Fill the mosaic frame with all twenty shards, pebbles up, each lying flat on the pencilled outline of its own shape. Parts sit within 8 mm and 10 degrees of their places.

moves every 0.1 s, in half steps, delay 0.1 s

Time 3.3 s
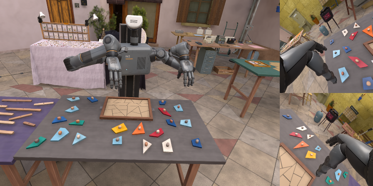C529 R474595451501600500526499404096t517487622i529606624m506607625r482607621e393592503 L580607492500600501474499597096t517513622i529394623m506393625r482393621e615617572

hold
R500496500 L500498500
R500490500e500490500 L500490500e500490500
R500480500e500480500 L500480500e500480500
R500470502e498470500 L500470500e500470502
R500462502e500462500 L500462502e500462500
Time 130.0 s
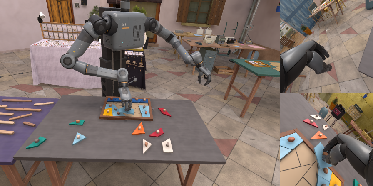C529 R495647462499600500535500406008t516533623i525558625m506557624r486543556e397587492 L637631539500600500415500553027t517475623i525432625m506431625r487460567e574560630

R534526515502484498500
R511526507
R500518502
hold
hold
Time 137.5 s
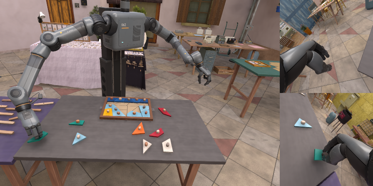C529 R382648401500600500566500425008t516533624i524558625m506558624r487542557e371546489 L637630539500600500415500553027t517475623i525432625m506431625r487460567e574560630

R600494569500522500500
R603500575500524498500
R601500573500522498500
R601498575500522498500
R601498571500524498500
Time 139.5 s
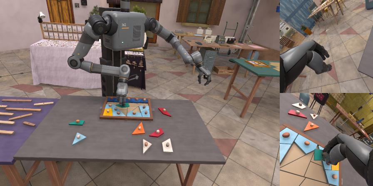C529 R488646478500600500486500401008t516533624i524558625m506558624r487542557e405597516 L637631539500600500415500553027t517475623i525432625m506431625r487460567e574560630

R599500573502524500500e619540540
R596502570502522500500e616528539
R587506563500520500500t504517495r500501499e606516536
R570516553500516500500e585506529
R545524534502510500500
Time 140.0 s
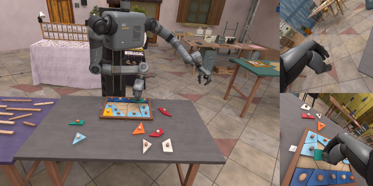C529 R513647497500600500466499406008t516533624i524558625m506558624r486543556e434603526 L637631539500600500415500553027t517475623i525432625m506431625r487460567e574560630

R520530515
R505524503502502498500
hold
hold
hold
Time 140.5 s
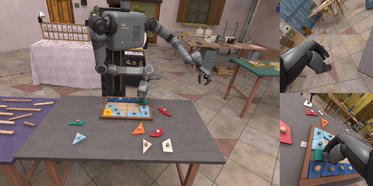C529 R517653500500600501462501407008t516534624i525558625m506558624r486543556e437603527 L637631539500600500415500553027t517475623i525432625m506431625r487460567e574560630

R504508497498502500500
R510514497498504498500
R508516497
R502514500
R500512500
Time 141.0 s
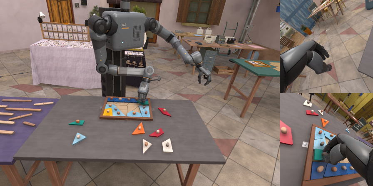C529 R519656499501600500461500408008t516534624i525558625m506558624r486543556e438603527 L637631539500600500415500553027t517475623i525432625m506431625r487460567e574560630

R500510500
R500512502
R502512502
R505510503e505500491
Re504500487
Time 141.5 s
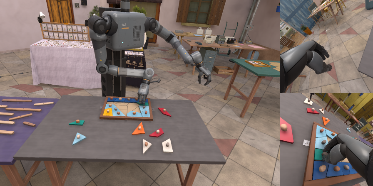C529 R519659500501600499460500408008t516534624i525558625m506558624r486543556e439603527 L637631539500600500415500553027t517475623i525432625m506431625r487460567e574560630

R502504502
R502504502
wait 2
R502502502t501508498i500494498m500497499
R502500502t500499500i500499500m500499500
Ri500501500m500501500
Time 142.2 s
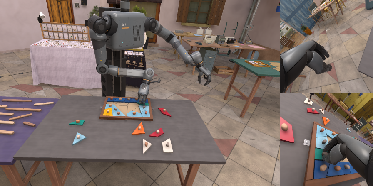C529 R519659500501600499460500408009t516533624i525559625m506559624r486543556e439603526 L637631539500600500415500553027t517475623i525432625m506431625r487460567e574560630

R502500500500500500500t500499500i500501500m500502500
Rt500498500i500502500
R500496500t500497500i500503500m500503500
R499472496t500492500i501510499m500509500r500498504
R498446486500496502500t501494500i501508499m500510500r500497506
R497442450502480502500i500505500m500505500r500498508
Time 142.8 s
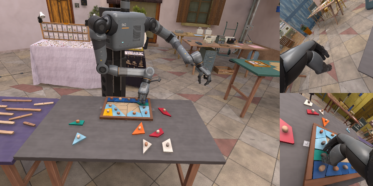C529 R519653499501600499462500408026t516526624i525568625m506568625r487541560e439603526 L637631539500600500415500553027t517475623i525432625m506431625r487460567e574560630

R498458413502462502500i500501500e466506430
R501478389500450500500i500499500m500498500r500500504e457502409
R502494381500446498500e453492408
R502500383500444498500e452484412
R502502383500444500500r500500501e454476411
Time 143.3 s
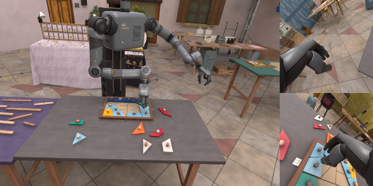C529 R519647471500600500504500400027t517525624i525569625m506568625r487540566e428602504 L637631539500600500415500553027t517475623i525432625m506431625r487460567e574560630

R502502381500444500500e457470411
R503504378500444498500e460462413
R503504378500444498500e466456416
R502504381502446498500e474450417
R502504383502446500500
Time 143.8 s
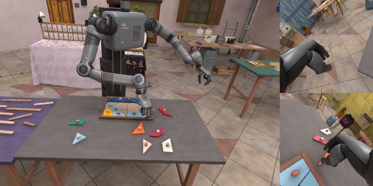C529 R520648436499600500557501418027t517525624i525569625m506568625r487540567e419592481 L637631539500600500415500553027t517475623i525432625m506431625r487460567e574560630

R502504381502444500500
R502506383502444498500
R500506383502446498500
R500510395502452498500
R500514409500460498500
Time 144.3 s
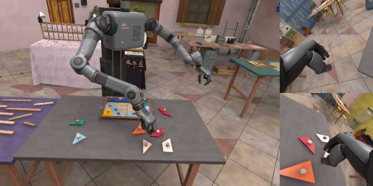C529 R521649409500600501587501451027t517525624i525569625m506568625r487540567e423575460 L637631539500600500415500553027t517475623i525432625m506431625r487460567e574560630

R500524441500474498500
R500530474500488500500
R499522492
R498508498
hold
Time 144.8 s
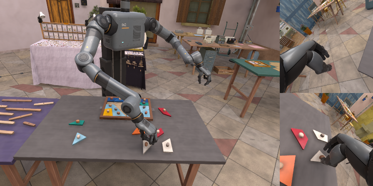C529 R521653400500600500592500462027t517525624i525569625m506568625r487540567e430572456 L637631539500600500415500553027t517475623i525432625m506431625r487460567e574560630

hold
R498518500500500498500t500504500i500496500m500497500
R496534499t500506500i499494500m500495500
R496536499i499494500m500495500
R498524498498500500500t500505500i499494500m500495500
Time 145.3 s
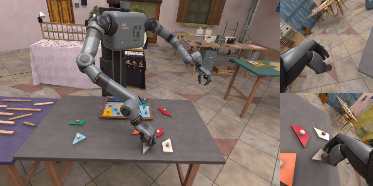C529 R521659400501600500592499462017t517530624i525563625m506564625r487540567e432574457 L637631539500600500415500553027t517475623i525432625m506431625r487460567e574560630

R500514500t500505500i499494500m500495500
Rt500501500i499494500m500495500
R498508500t500501499i499493499m500495500
R498508500i499493499m500499500
Rt501510498i500497499m500498499r500500499
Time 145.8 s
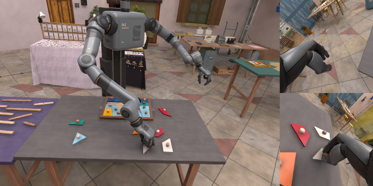C529 R521660400501600499592499462012t516528624i524556625m506558625r487540567e433574457 L637631539500600500415500553027t517475623i525432625m506431625r487460567e574560630

Rt502517496i500497498m500496498r500500497
Rt502522494i500494497m500494497
Rr500500497
Ri499492497m500493496r500500497
Rr500500497
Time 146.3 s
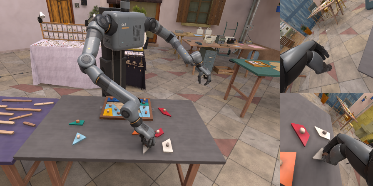C529 R521660400501600499592499462009t516531624i524556625m506558624r487540562e433574457 L637631539500600500415500553027t517475623i525432625m506431625r487460567e574560630

R498502500t503519494m500493497r500500497
R498482500
R495456505r500501497
R484434528500494500500e440468488
R470432559500486500500
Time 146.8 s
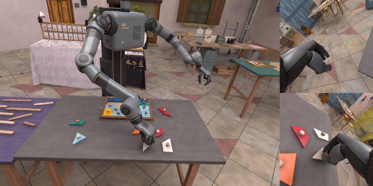C529 R519652402500600499593499463008t516532624i524556625m506558624r487541558e426571456 L637631539500600500415500553027t517475623i525432625m506431625r487460567e574560630

R455454587502478502500t503518494r500501499
R449482602502472500500
R446498608502470500500
R446500608502472500500
R445500611502472500500
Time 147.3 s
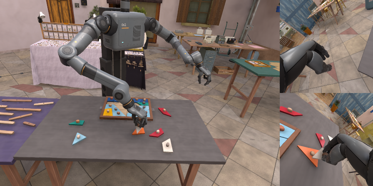C529 R506646428500600499599500486008t516533624i524557625m506558624r487542557e405563459 L637631539500600500415500553027t517475623i525432625m506431625r487460567e574560630

R445500611502470500500
R443500613502470500500
R445500611500470500500
R446502608500472502500
R449502602502474502500
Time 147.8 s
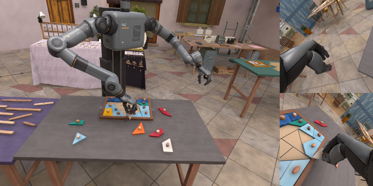C529 R491646457500600499599500512008t516533624i524557625m506558624r487542557e391554465 L637631539500600500415500553027t517475623i525432625m506431625r487460567e574560630

R456510589502476500500
R465518569502480500500
R481526539
R492528515502496500500
R499520504
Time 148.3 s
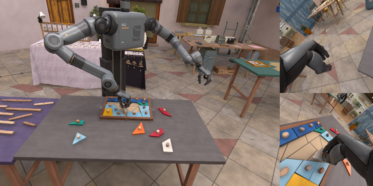C529 R483652472500600500597500526008t516533624i524557625m506558624r487542557e387553468 L637631539500600500415500553027t517475623i525432625m506431625r487460567e574560630

hold
hold
hold
R498506502500496500500
R498514502500492500500
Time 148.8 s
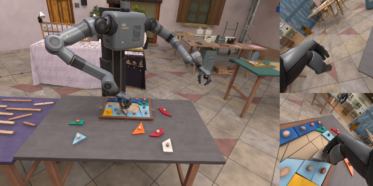C529 R483653473500600500596500527008t516533624i524557625m506558624r487542557e388554468 L637631539500600500415500553027t517475623i525432625m506431625r487460567e574560630

R500520502500492500500
R502520502
R502518500
R500516498
R497510496
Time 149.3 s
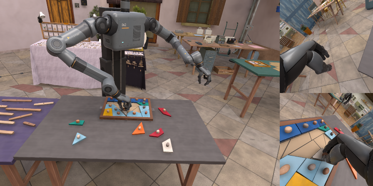C529 R484658473500600500595500530008t516533624i524557625m506558624r487542557e390556467 L637631539500600500415500553027t517475623i525432625m506431625r487460567e574560630

R497506496
hold
R500502498
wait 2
Rt503513496i499493498m500494497r500501499
R500500500t501504499i500498499m500498499r500501500
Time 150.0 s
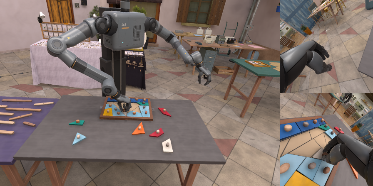C529 R484659472500600500595500530008t517533624i524557625m506558624r486542557e391556467 L637631539500600500415500553027t517475623i525432625m506431625r487460567e574560630

Rt500499500i500501500m500501500r500499500
Rt500499500i500501500r500499501
Rt500499500i500502500m500502500
R500494500t500498500i500503500m500503500
R502470498500502500500t500495500i501508500m500506500r500500501
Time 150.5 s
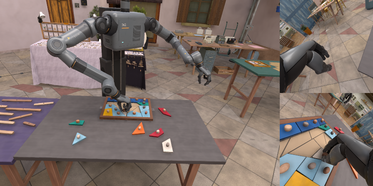C529 R484658472500600500595500530013t517530624i525559625m506561625r487542557e390556467 L637631539500600500415500553027t517475623i525432625m506431625r487460567e574560630

R507446491500506500500t500493500i501509500m500508500r500499505
R530446466500516500500t500496500m500506500r500498506
R556458440500526500500r500499506
R572478421500532502500r500500504
R577492415498534500500r500500503
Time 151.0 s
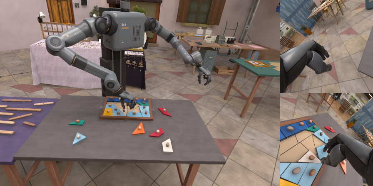C529 R494647461500600501599500513027t517525624i525568625m506568625r487540565e392557465 L637630539500600500415500553027t517475623i525432625m506431625r487460567e574560630

R579500412498534500500
R579502412498536500500
R579502414500536500500
R579504414498536498500
R579502412498536498500
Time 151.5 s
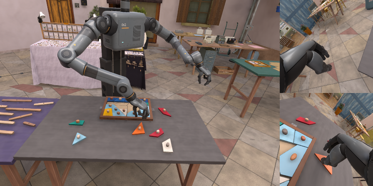C529 R517647436500600501597500478027t517525624i525568625m506568625r487540566e409573464 L637631539500600500415500553027t517475623i525432625m506431625r487460567e574560630

R579504414498536500500
R581502414498536500500
R581504414498536500500
R579504414498534500500
R577504415498534500500
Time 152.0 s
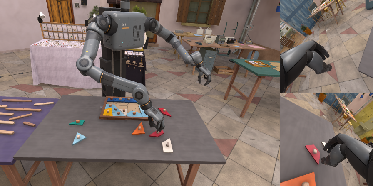C529 R537648415500600501587501450027t517525624i525568625m506568625r487540566e435581463 L637631539500600500415500553027t517475623i525432625m506431625r487460567e574560630

R568508424498530500500
R556516440496526501500
R535526463496516499500
R518530481498508498500
R503522494498502500500
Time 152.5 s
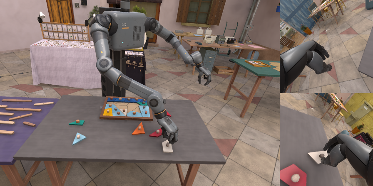C529 R549653402500600501575501434027t517525624i525568625m506569625r487540566e458579464 L637631539500600500415500553027t517475623i525432625m506431625r487460567e574560630

hold
hold
hold
R501520496t500507500i499495500m500495500
R503538492498500498500
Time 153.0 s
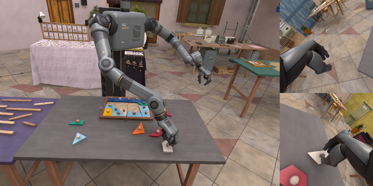C529 R549656401500600500575500434021t517528624i525566625m506566625r487540566e460579465 L637631539500600500415500553027t517475623i525432625m506431625r487460567e574560630

R503536495t500507500i499494500m500495500
R502524498t500506500i499494500m500495500
R500514500t500506500i499494500m500495500
Rt501502500m500495500
Rt501504499i500497499m500499499
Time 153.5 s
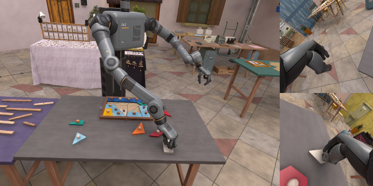C529 R550659400501600499576499435011t516533625i525561626m506561625r487540566e466578467 L637630540500600500415500553027t517475623i525432625m506431625r487460567e574560630

Rt502509497i500494498m500496498r500500499
Rt502516495i499492497m500494497r500500497
R496512501t503518494i499491497m500493497
Rr500500497
Rm500493497r500500497
Rr500500497
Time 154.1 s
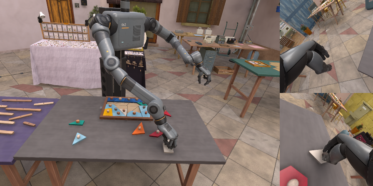C529 R550660400501600499576499435008t516535624i525559625m506560624r487540563e466578467 L637630540500600500415500553027t517475623i525432625m506431625r487460567e574560630

Ri499491497r500500497
R496508501
R496484501r500501497
R495458505502498502500
R479434525502486500500
